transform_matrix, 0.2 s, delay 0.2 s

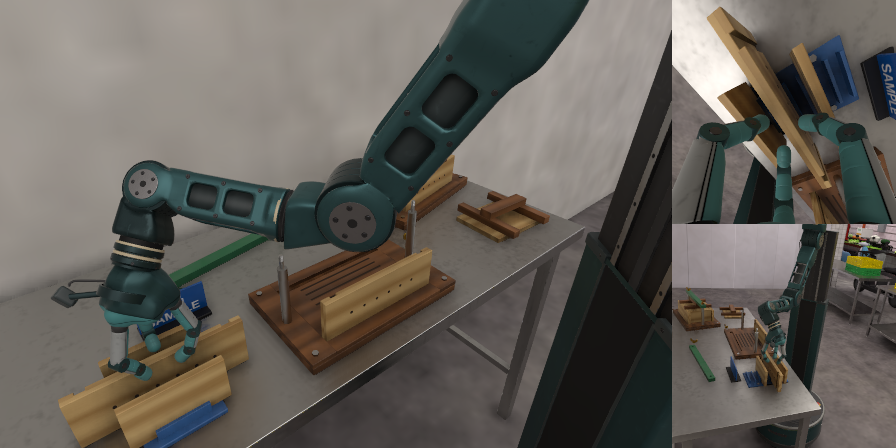R 540 11 106, 0 0 -100, -31 -95 0, 41, tips 0 -29 153, 25 14 152, -25 14 152. Base. Camera 247 418 573, 7 -86 -51, -100 -8 -2
matrix: 0.950 -0.313 -0.003 0.540 -0.313 -0.950 0.003 0.011 -0.003 -0.002 -1.000 0.106; gripper: 0.041; thumb: 0.000 -0.029 0.153; index: 0.025 0.014 0.152; middle: -0.025 0.014 0.152
base: 0.000 0.000 0.000

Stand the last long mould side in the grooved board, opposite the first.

matrix: 0.950 -0.312 -0.001 0.540 -0.312 -0.950 0.002 0.011 -0.002 -0.002 -1.000 0.083; gripper: 0.040; index: 0.025 0.014 0.153; middle: -0.024 0.015 0.152
